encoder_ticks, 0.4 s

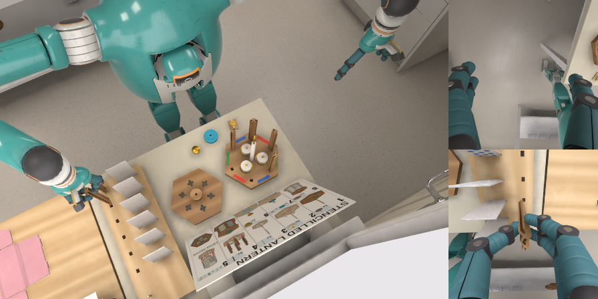R joints 132 103 -120 118 -73 81 -57, 362 -390 1034, 0 -1 -100, 2 -100 1, 1, tips 0 -9 145, 12 9 147, -12 9 146. L joints 90 96 -63 97 -74 102 -65, 416 433 1107, 0 0 -100, 0 -100 0, 126, tips 0 75 145, 12 -74 147, -12 -74 147. Torso joints 475. Base. Camera 733 -149 1885, -33 15 -93, 47 88 -3
3547,3215,684,3393,1214,2972,1401,1,0,-9,145,12,9,147,-12,9,146,3076,3139,1333,3153,1211,3203,1310,126,0,75,145,12,-74,147,-12,-74,147,475,0,0,2048

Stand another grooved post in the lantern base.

3653,3170,754,3307,1315,3132,1326,0,0,5,138,12,-4,140,-12,-2,142,3072,3136,1330,3151,1210,3201,1308,126,0,75,145,12,-74,147,-12,-74,147,476,0,0,2048
